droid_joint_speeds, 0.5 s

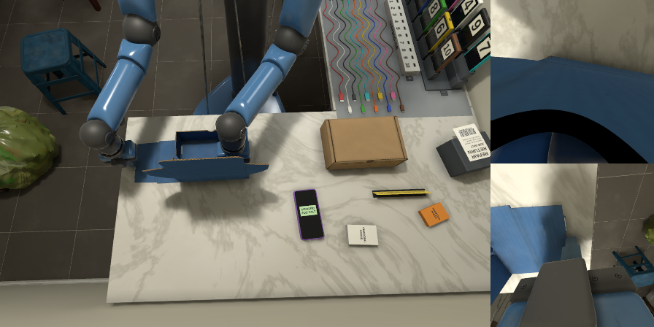R joints 4 19 73 0 -92 -24, 550 -249 12, 1 -1 -100, 35 -94 1, 0. L joints -19 7 89 -6 -88 34, 495 93 17, 17 5 -98, 26 -96 0, 0. Torso joints 727. Base. Camera 741 186 857, -30 -7 -95, -21 98 -1

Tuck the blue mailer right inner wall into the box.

[0.10, -0.30, 0.42, 0.21, 0.31, 0.06, 1.00, 0.00, 0.00, 0.00, 0.00, 0.00, 0.00, 0.97, 0.000, 0.000, 0.000, 0.000]
